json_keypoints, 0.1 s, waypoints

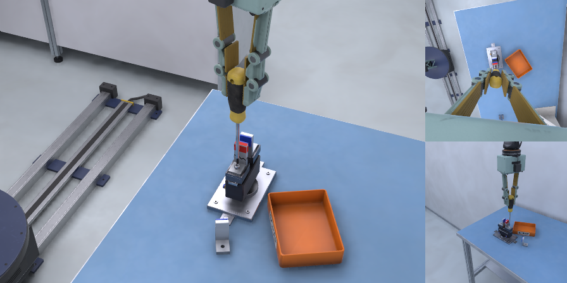R 957 -34 273, 0 0 -100, 96 -28 0, 30. Camera 1259 -827 881, -31 69 -65, 92 40 -1
{"arm": {"points": [956.8, -34.5, 392.9, 932.8, -27.1, 272.8, 981.3, -41.3, 272.9]}}

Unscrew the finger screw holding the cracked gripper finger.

{"arm": {"points": [958.8, -36.7, 393.3, 952.3, -29.4, 273.3, 966.4, -43.6, 273.3]}}
